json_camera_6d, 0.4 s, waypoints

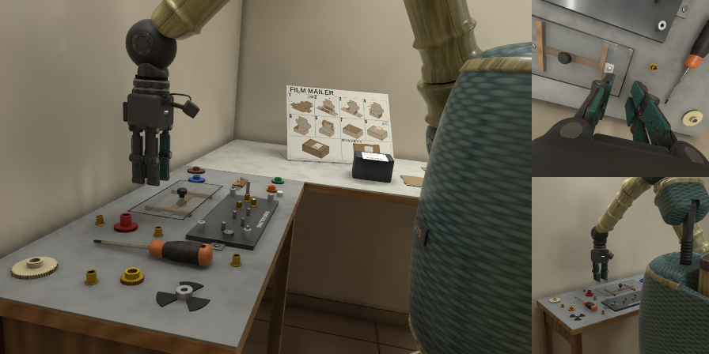R -218 -9 746, -8 96 25, -19 24 -95, 30. Base. Camera 293, 9 -96 -25
{"arm": {"position": [-0.218, -0.009, 0.746], "rotation": [0.978, 0.123, -0.167, -0.192, 0.235, -0.953], "gripper": 0.030}, "base": [0.000, 0.000, 0.000]}

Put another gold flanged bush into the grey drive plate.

{"arm": {"position": [-0.294, 0.000, 0.709], "rotation": [0.978, 0.128, -0.167, -0.193, 0.229, -0.954], "gripper": 0.030}, "base": [0.000, 0.000, 0.000]}
